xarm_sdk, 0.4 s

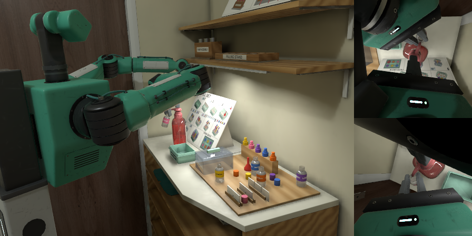R 677 177 994, 46 24 -85, 4 -97 -25, 18. L 715 138 1033, -19 2 -98, 59 80 -10, 0. Base. Camera -316 -936 1347, 67 70 -25, 71 -70 -6
right.set_servo_cartesian([676.7, 177.2, 994.3, -163.5, -27.3, -5.4])
right.set_gripper_position(138)
left.set_servo_cartesian([715.0, 138.4, 1033.1, -174.2, -9.5, 143.0])
left.set_gripper_position(0)
base.move(0.0, 0.0, 0.0)

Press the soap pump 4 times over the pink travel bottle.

right.set_servo_cartesian([677.7, 177.3, 993.8, -163.6, -27.3, -5.4])
right.set_gripper_position(92)
left.set_servo_cartesian([714.8, 138.8, 1021.5, -174.1, -9.9, 142.9])
left.set_gripper_position(2)
base.move(0.1, 0.0, 0.0)
